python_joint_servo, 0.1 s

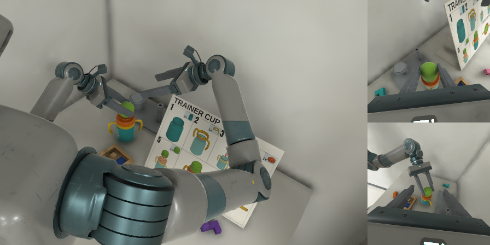R joints 46 32 -32 93 90 -78 137, 670 -98 305, 12 81 -57, 99 -15 -1, 98. L joints 27 -1 -12 95 37 -86 142, 689 -4 156, 36 -63 -69, -86 -50 1, 55. Torso joints 920. Base. Camera -168 -324 986, 72 9 -69, 23 -97 12
right.servo_j([0.812, 0.553, -0.551, 1.631, 1.575, -1.356, 2.397])
right.gripper.move(0.098)
left.servo_j([0.475, -0.011, -0.203, 1.653, 0.654, -1.499, 2.477])
left.gripper.move(0.055)
torso.move(0.920)
base.move(0.000, 0.000, 0.000)

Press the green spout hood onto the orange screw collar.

left.servo_j([0.471, -0.010, -0.208, 1.644, 0.646, -1.490, 2.470])
left.gripper.move(0.045)
